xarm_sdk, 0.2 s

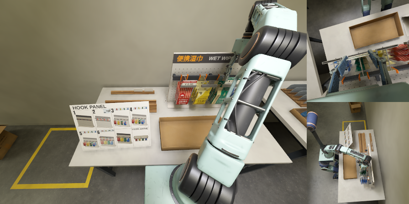R 484 -313 356, -29 0 -96, -1 100 1, 77. Base. Camera -2 134 714, 66 -1 -75, -2 -100 0
arm.set_servo_cartesian([483.8, -313.1, 355.9, 179.6, -16.6, -179.4])
arm.set_gripper_position(475)
base.move(0.0, 0.0, 0.0)

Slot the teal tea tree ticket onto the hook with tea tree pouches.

arm.set_servo_cartesian([483.1, -313.6, 350.0, 179.6, -16.6, -179.4])
arm.set_gripper_position(464)
base.move(0.0, 0.2, 0.0)
